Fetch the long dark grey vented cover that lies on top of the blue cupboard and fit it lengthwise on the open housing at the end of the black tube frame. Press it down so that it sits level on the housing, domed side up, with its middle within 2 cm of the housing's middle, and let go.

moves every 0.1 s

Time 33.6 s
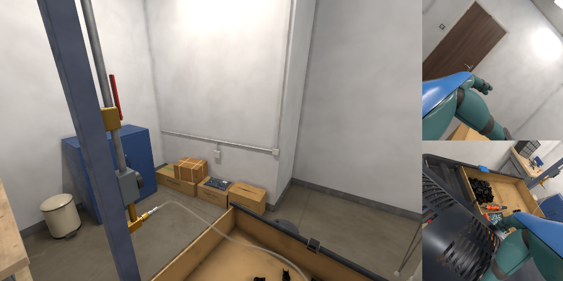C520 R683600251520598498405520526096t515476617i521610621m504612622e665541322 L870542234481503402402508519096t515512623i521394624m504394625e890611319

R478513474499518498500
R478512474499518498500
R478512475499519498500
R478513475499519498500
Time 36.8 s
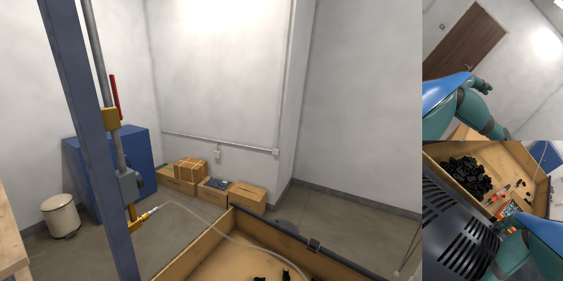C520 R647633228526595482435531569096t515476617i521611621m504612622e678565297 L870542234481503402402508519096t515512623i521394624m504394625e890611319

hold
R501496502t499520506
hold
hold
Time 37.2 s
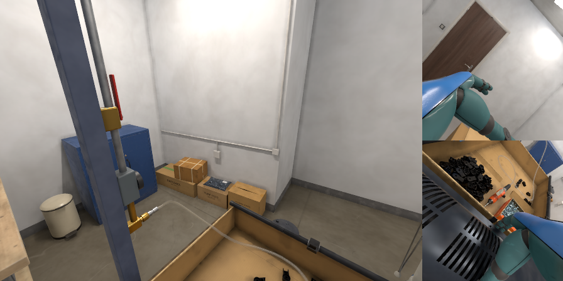C520 R646633228526595482435531569096t515476617i521611621m504612622e678564297 L870542233481503402402508519096t515512623i521394624m504394625e890611319

R501498502
R499499503
R498500504
R498500505
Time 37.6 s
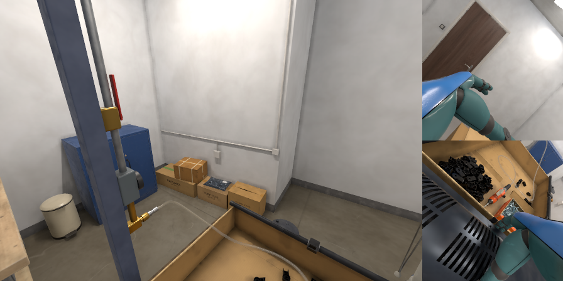C520 R646633228526595482435531569096t515476617i521611621m504612622e678564298 L870542233481503402402508519096t515512623i521394624m504394625e890611319

R498500505
R498500505
R498500504
R498500504500500499500
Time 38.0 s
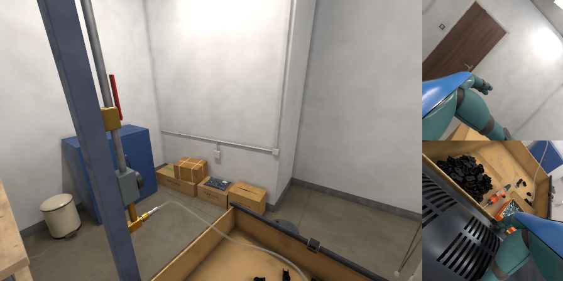C520 R644635229526595482435531570096t515476617i521611621m504612622e677565298 L870542234481503402402508519096t515512623i521394624m504394625e890611319

R498501504
R501497501500500500500
hold
hold
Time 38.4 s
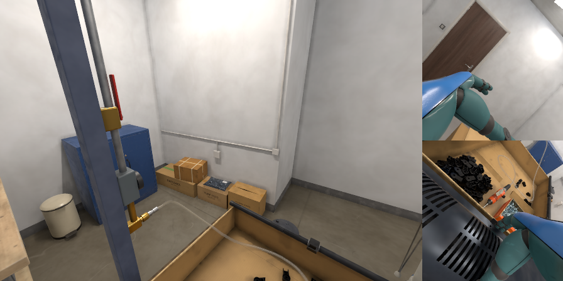C520 R645635229526595483435530570096t515476617i521611621m504612622e678565298 L870542233481503402402508519096t515512623i521394624m504394625e890611319

R501497502
hold
hold
hold
Rt500520506
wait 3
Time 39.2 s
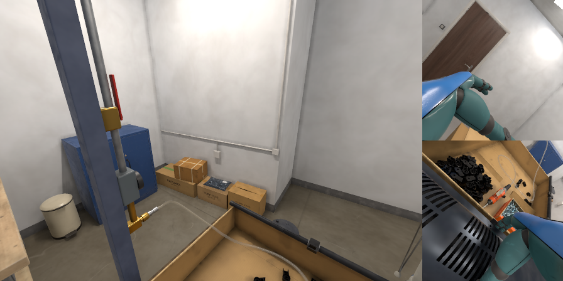C520 R644635229526595483435531569096t516476617i521611621m504612622e678565298 L870542234481503402402508519096t515512623i521394624m504394625e890611319

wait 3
R502498502500501500500
hold
R502499502501501501500
R502499502502500502500
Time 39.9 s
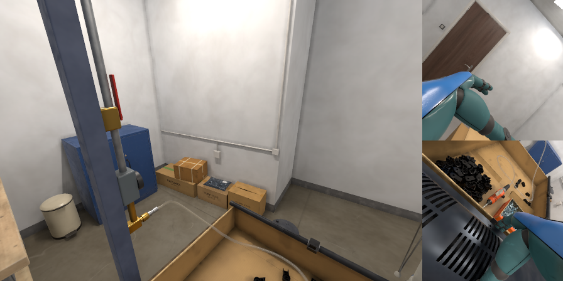C520 R645635229525596484435529570096t515476617i522611621m505612622e678565297 L870542234481503402402508519096t515512623i521394624m504394625e890611319

hold
hold
hold
R500499502501501501500
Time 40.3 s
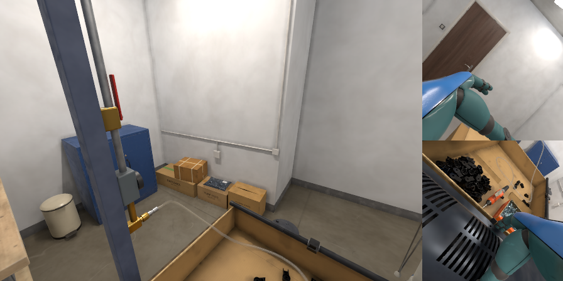C520 R645635230524596485434527570096t516476617i522611621m504612622e679565297 L870542234481503402402508519096t515512623i521394624m504394625e890611319

R501500502502501501500
R501501501502500502500
R501501501502500503500
R501502501502501503500
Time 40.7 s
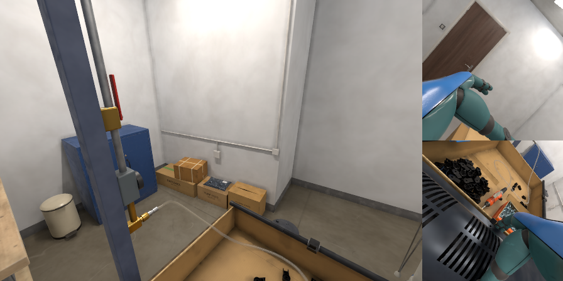C520 R645635229521597488434523571096t515476617i522611621m504612622e681566295 L871542234481503402402508519096t515512623i521394624m504394625e890611319

R501503501503501503500
hold
hold
R501503502
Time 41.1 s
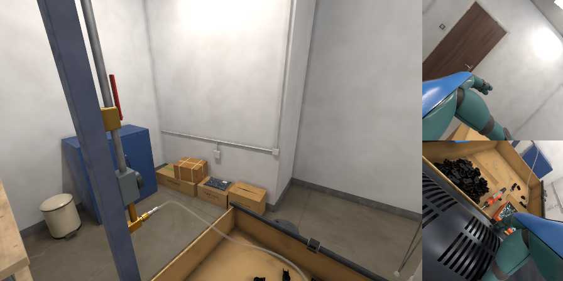C520 R645635229520597488434522572096t515476617i522611621m504612622e682567293 L871542234481503402402508519096t515512623i521394624m504394625e890611319

hold
hold
R500499502500500499500t502520506i499487504m499486503
R499496502497500496500
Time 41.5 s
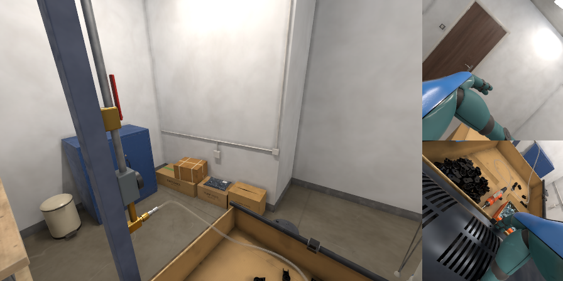C520 R645635229522597487434525571096t515476617i521611621m504612622e682567294 L871542234481503402402508519096t515512623i521394624m504394625e890611319

hold
hold
R501499501501501501500
R501500501501501502500
